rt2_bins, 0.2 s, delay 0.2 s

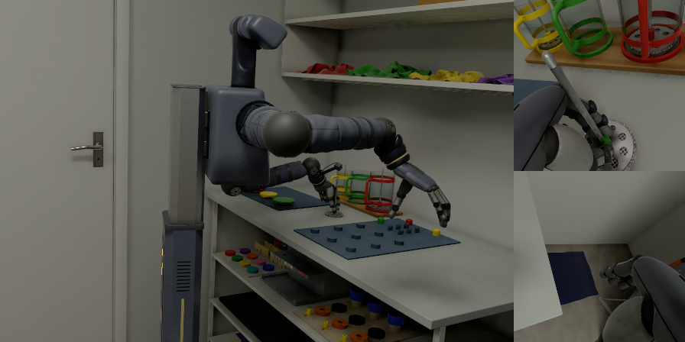R 398 -441 240, 0 0 -100, 87 -50 0, 96, tips 15 -12 123, 21 106 124, 4 106 125, -13 107 122, -28 104 102. L 538 425 30, 28 -20 -94, -59 -81 -1, 7, tips 15 -35 124, 24 -56 125, 6 -58 125, -9 -40 59, -21 -40 53. Base. Camera -263 -1557 565, 23 96 -19, 97 -22 5

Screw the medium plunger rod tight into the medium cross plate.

0 128 128 128 128 128 128 0 128 128 128 128 128 128 128 128 128 128 128 128 128 128 128 128 129 128 127 128 66 255 128 130 129 128 126 129 128 127 129 127 127 128 128 128 128 128 128 128
